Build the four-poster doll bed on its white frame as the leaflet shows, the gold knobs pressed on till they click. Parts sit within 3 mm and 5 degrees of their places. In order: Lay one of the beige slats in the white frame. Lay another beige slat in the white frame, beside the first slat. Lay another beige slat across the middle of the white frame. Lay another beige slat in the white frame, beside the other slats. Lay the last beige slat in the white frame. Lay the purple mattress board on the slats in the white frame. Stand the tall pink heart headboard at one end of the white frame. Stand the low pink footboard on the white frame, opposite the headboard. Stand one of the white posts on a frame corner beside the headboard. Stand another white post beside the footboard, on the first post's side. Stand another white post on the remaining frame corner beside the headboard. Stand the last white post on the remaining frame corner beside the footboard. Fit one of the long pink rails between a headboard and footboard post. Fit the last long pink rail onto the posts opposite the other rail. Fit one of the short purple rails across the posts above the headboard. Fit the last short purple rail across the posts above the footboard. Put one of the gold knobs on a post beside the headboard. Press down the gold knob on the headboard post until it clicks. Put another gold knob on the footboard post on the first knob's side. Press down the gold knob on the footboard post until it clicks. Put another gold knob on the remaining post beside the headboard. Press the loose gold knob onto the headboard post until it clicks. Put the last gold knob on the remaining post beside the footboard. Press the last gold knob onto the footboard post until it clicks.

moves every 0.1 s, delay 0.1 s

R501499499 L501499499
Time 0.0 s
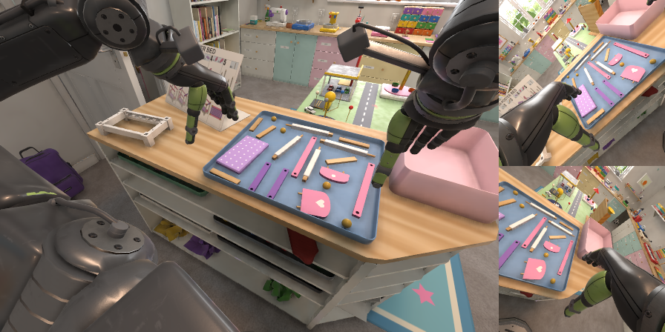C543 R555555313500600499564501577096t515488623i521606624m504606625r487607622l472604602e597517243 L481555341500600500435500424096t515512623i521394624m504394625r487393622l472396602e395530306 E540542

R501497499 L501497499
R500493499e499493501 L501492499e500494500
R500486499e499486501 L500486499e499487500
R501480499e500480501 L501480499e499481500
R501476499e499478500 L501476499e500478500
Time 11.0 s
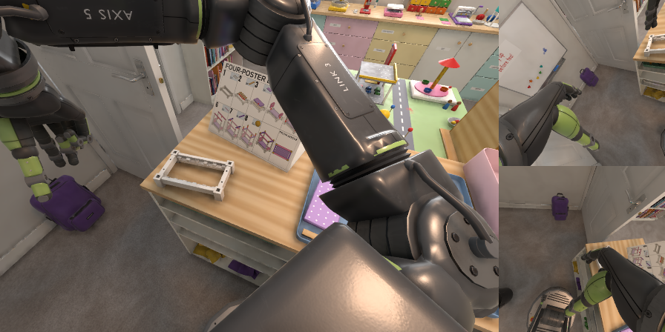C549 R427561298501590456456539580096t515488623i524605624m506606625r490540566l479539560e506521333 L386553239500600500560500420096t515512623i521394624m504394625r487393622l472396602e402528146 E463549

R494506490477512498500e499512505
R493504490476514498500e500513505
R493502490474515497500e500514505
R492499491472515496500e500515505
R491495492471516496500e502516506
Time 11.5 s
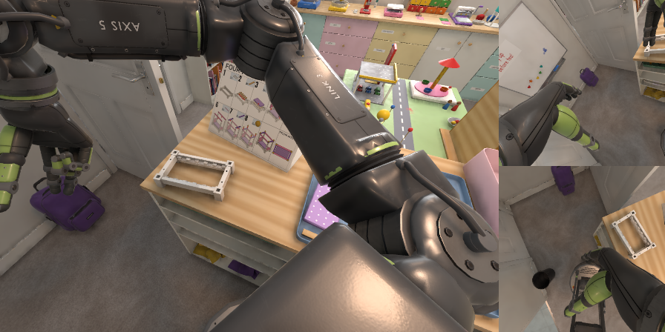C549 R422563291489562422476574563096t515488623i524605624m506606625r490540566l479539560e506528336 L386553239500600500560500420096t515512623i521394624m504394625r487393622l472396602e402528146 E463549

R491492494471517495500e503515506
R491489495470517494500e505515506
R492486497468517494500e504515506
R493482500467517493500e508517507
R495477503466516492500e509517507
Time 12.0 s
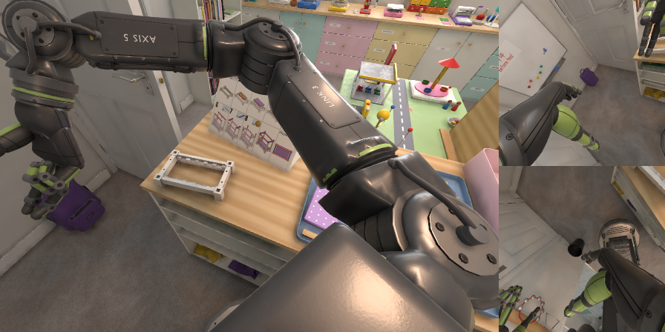C549 R415557287465514407499599515096t515488623i524605624m506606625r490540566l479539560e508536339 L386553239500600500560500420096t515512623i521394624m504394625r487393622l472396602e402528146 E463549

R497474506465515491500e510517507
R499473509464514490500e512517507
R501470512463513490500e514517507
R503468516462511489500e514516506
R506468521461509488500e515515506
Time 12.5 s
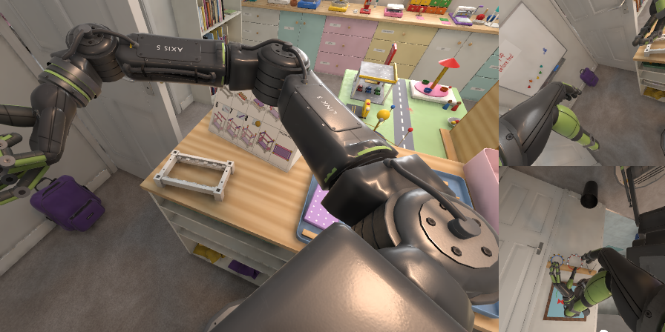C549 R411539293436463433513581442096t515488623i524605624m506606625r490540566l479539560e516546344 L386553239500600500560500420096t515512623i521394624m504394625r487393622l472396602e402528146 E463549

R508470525461508487500e518516506
R510470528460507487500e520516506
R511475532459506486500e521517505
R512479536458504486500e521516504
R513483539457502485500e521516503
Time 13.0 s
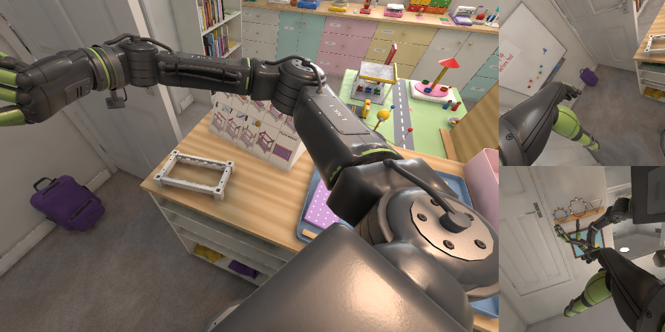C549 R414524308418449475516522404096t515488623i524605624m506606625r490540566l479539560e525553346 L386553239500600500560500420096t515512623i521394624m504394625r487393622l472396602e401528146 E463549

R513487541456500485500e522515502
R514493542456499485500e522515501
R515499542456497485500e524515500
R517505541455495485500e523512500
R517509538454494486500e524510499
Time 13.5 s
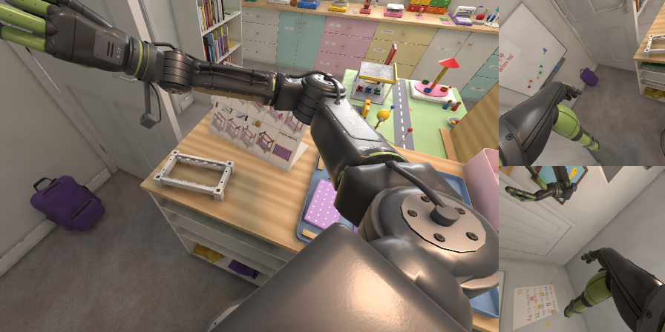C549 R421521335404475511509433427096t515488623i524605624m506606625r490540566l479539560e540562347 L386553239500600500560500420096t515512623i521394624m504394625r487393622l472396602e401529146 E463549

R518512535454493487500
R519515531453491487500
R520521527453490488500e525509496
R521522523453490489500
R523524518453489489500
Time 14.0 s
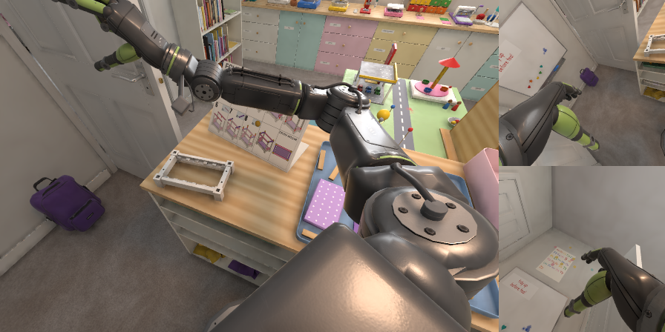C550 R430531352400508500492401507096t515488623i524605624m506606625r490540566l479539560e554566345 L386552239500600500560500420096t515512623i521394624m504394625r487393622l472396602e401528146 E463549

R527526513452488489500e530508491
R534528509453488488500e537509487
R541526504464490487500e541511483
R542522501483495487500e539510481
R539518502500499486500e532507482
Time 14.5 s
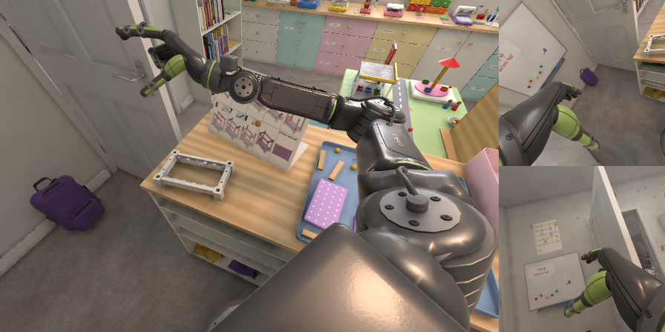C550 R448546356407519469465438570096t515488623i524605624m506606625r490540566l479539560e574572337 L386552239500600500560500420096t515512623i521394624m504394625r487393622l472396602e401528146 E463549

R535516505510502485500e526504484
R531515505514502485500e523503485
R529514506515503486500e519503486
R528512506514503487500e516504487
R527511505512502488500e513505488
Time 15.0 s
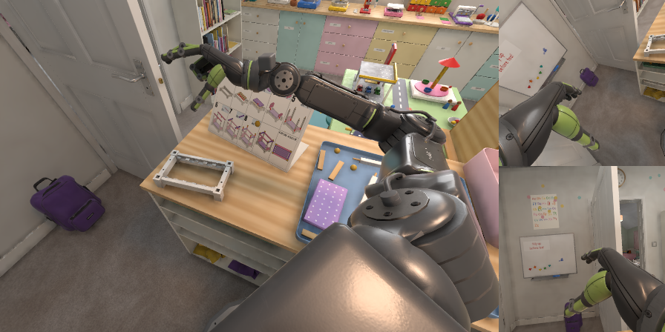C549 R464556359414545478452437561096t515488623i524605624m506606625r490540566l479539560e585573330 L386553239500600500560500420096t515512623i521394624m504394625r487393622l472396602e401529146 E463549

R525509504510501489500e511505489
R524508504509501491500e510508488
R524507504508501493500e509510488
R525507503507501493500e509510487
R526506503507501493500e509508487
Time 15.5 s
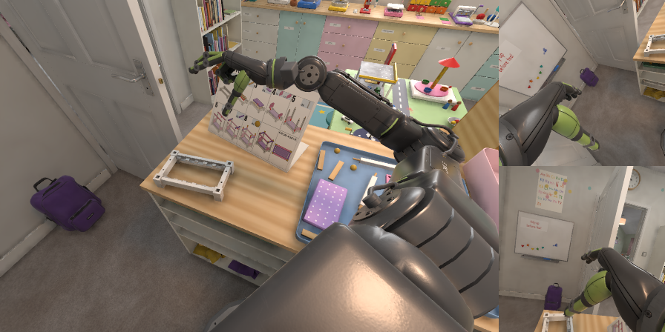C549 R478562362423564492442436550096t515488623i524605624m506606625r490540566l479539560e591577323 L386553239500600500560500420096t515512623i521394624m504394625r487393622l472396602e400529146 E463549

R526506503507502493500e509506487
R527507503507502492500e511505486
R528507503507501492500e511503486
R529506502506501492500e510502486
R530506502506502491500e510501486
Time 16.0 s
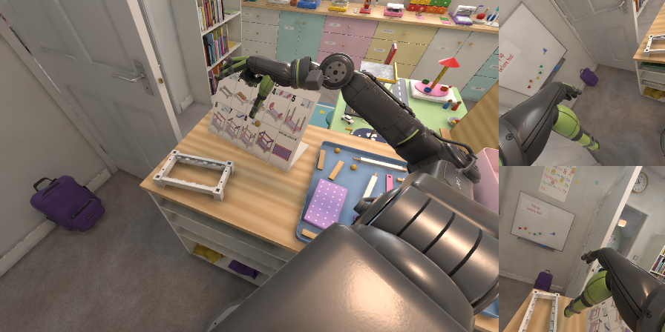C549 R495567365434575504434439544096t515488623i524605624m506606625r490540566l479539560e598581313 L386552239500600500560500420096t515512623i521394624m504394625r487393622l472396602e400529146 E463549

R529506501506502490500e511499486
R529505500506501490500e511498486
R529504500506501490500e511497486
R529504499506501490500e511496486
R529503498505501490500e511494486
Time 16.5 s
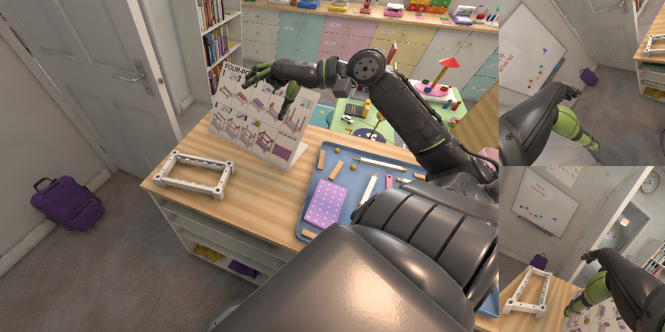C549 R511571366447584515426446540096t515488623i524605624m506606625r490540566l479539560e602581307 L386553239500600500560500420096t515512623i521394624m504394625r487393622l472396602e400529146 E463549

R528502498505501490500e510495486
R527502498505501490500e509494487
R526501497504501490500e509493488
R524500497504501490500e508492489
R523499496504500490500e507492490
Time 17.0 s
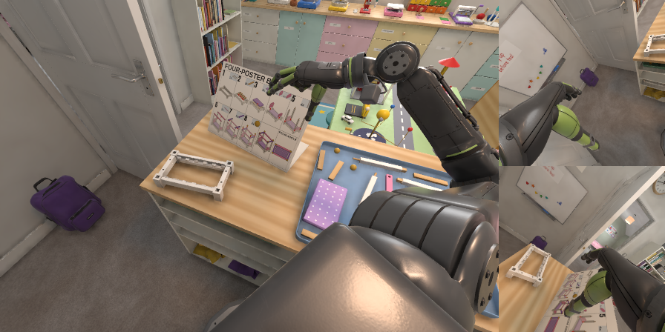C549 R527573365464590524418457537096t515488623i524605624m506606625r490540566l479539560e608578299 L386552239500600500560500420096t515512623i521394624m504394625r487393622l472396602e400529147 E463549

R522498496504500490500e507492490
R521498496503500491500e507492490
R520498496503500491500e506492491
R519498496503500491500e505492492
R517497496503500492500e505492492
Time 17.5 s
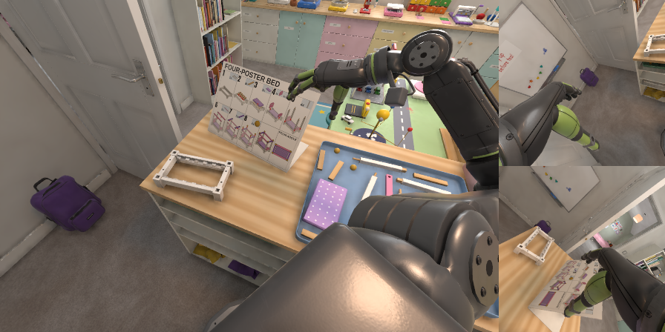C549 R540572363480593531411470534096t515488623i524605624m506606625r490540566l479539560e611574294 L386553239500600500560500420096t515512623i521394624m504394625r487393622l472396602e400529147 E463549

R515496496502500492500e505492493
R513496496502500492500e504492495
R512496496502499493500e504493494
R511497496501499494500e503494495
R510496497501500494500e503494496
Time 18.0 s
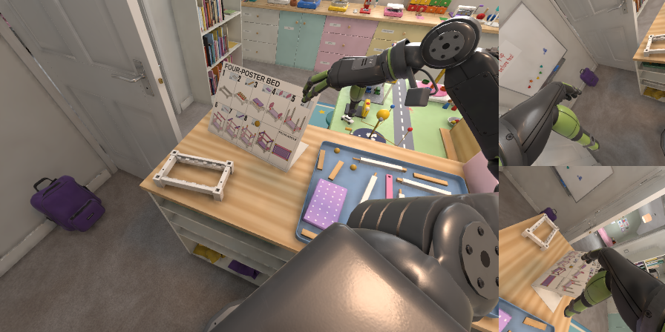C549 R549571360494593535407481533096t515488623i524605624m506606625r490540566l479539560e614570290 L386552239500600500560500420096t515512623i521394624m504394625r487393622l472396602e400529147 E463549

R509497497501500495500e503494495
R507497498501500496500e503495495
R506497498501500496500
R504498498501500497500
R503498499501500498500
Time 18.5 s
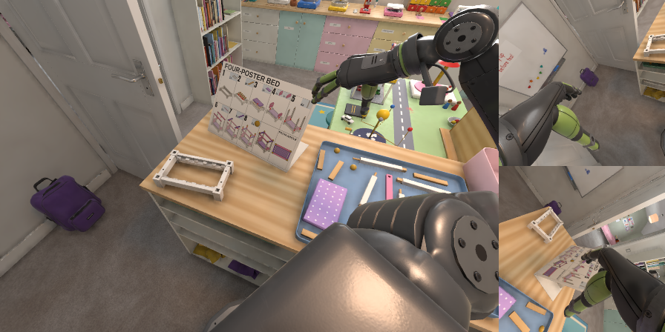C549 R554569359502593537406489532096t515488623i524605624m506606625r490540566l479539560e615567288 L386552239500600500560500420096t515512623i521394624m504394625r487393622l472396602e400529147 E463549

R502498500500500498500
R501499500
Re501497498
hold
R499499500
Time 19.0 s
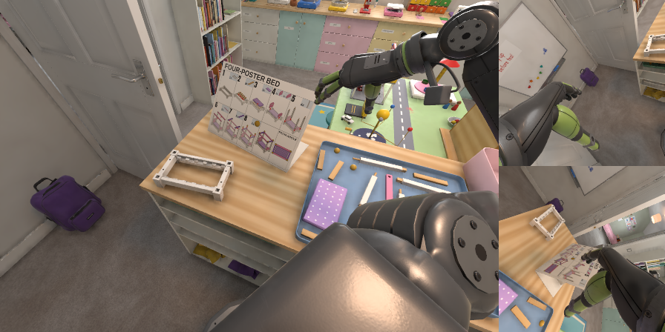C549 R555569358504592538406491532096t515488623i524605624m506606625r490540566l479539560e615567287 L386552239500600500560500420096t515512623i521394624m504394625r487393622l472396602e400529147 E463549

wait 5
R499499501
hold
R499499500
hold
R499503501t500510501i500486501m500489500 L499501502500499499500
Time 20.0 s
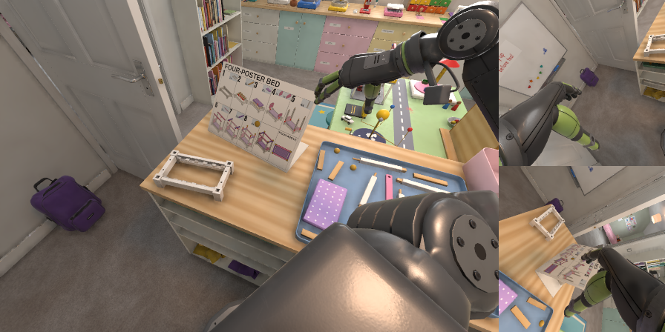C549 R555569358504592538406491532096t515488623i524605624m506606625r490540566l479539560e615567287 L386553239500600500560500420096t515512623i521394624m504394625r487393622l472396602e400529147 E463549

R500510504t500512501i500485501m500488500e499508499 L499503505499498497500
R501519508501499500500t500513501i500487500m500488500e497515499 L499505509499496494500
R502528513t500512500i500489500m500488500e495522499 L499508513499494491500
R502536516500500500500t500513500i500489500m500488500e493524500 L498511516498492489500
R502542519t500512500i500495500m500488500e491527501 L498513518497491487500
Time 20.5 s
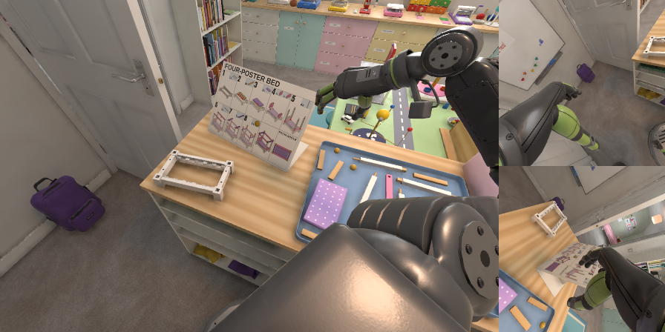C549 R556579363504592538405491531069t515504624i524586625m506590625r490540566l479539560e614572287 L386555243511599499565492425096t515512623i521394624m504394625r487393622l472396602e398525150 E463549

R502545520t500505500i500495500m500495500e492523499 L498514519498490486500
R503546520t500504500m500496500e496513497 L498514520498490485500
R503546519t500504500i500496500e498506497 L498514519498490486500
R503547519t500502500i500499500 L498515519498490486500
R503546519t500507499i500496499m500496499r500500499l500500499 L498514519498490486500
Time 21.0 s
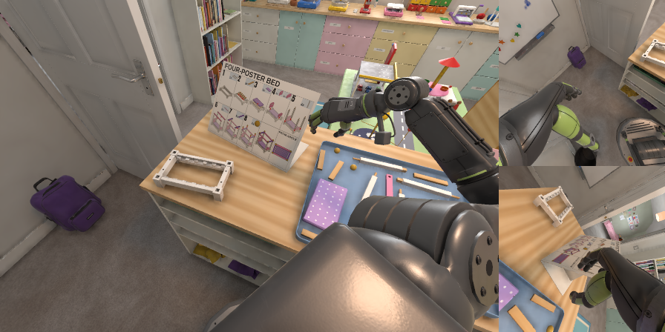C549 R558604373504592538406491532050t515515624i524579626m506580625r490540566l479539560e611582286 L386563254537593498573470439096t515512623i521394624m504394625r487393622l472396602e395514162 E463549

R503546519t500499500i500501500m500499500r501500500l500500499 L498515519498490486500
R503546519i500501500r500500501l501500500 L498515518498490486500
R503545518r500500501l500500501e495504511 L499515518498490486500
R503543516 L499514518498490486500
R503538514 L499515517498490486500
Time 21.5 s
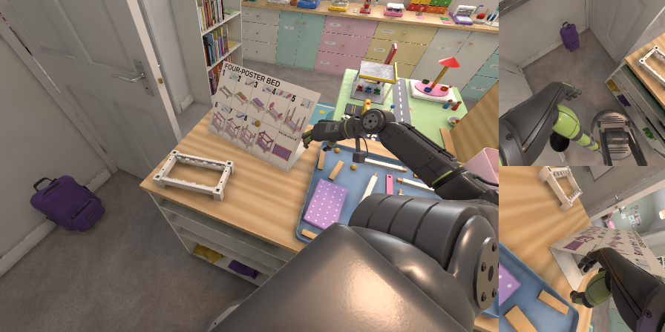C550 R560632384504592538406491532049t515514624i524579625m506579625r490540566l479539560e607585292 L387572266563578503571445456096t515512623i521394624m504394625r487393622l472396602e389509178 E463549

R502530510 L499515518498490486500
R501522505 L499515518498490485500
R500514501 L499515517498490485500
R500505500 L499515516498490486500
R500500499500499499500 L499515517498490486500
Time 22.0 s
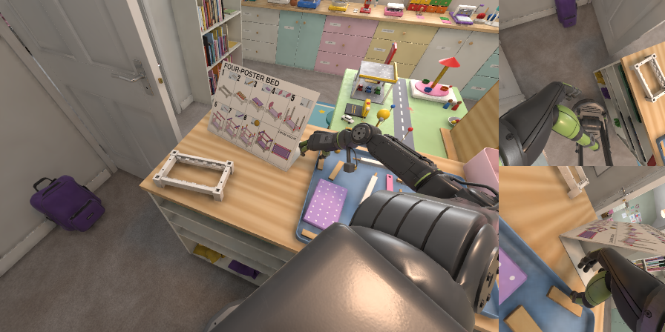C550 R560644388504592538406491532050t515514624i524579625m506579625r490540566l478539560e604589294 L388579275579560512561426470096t515512623i521394624m504394625r487393622l472396602e385512188 E463549

L500515517498490486500e489516518
R500498499 L500515517498490486500e489519516
L500515516498490486500e490518516
L501515516498490486500
L501515517498490486500
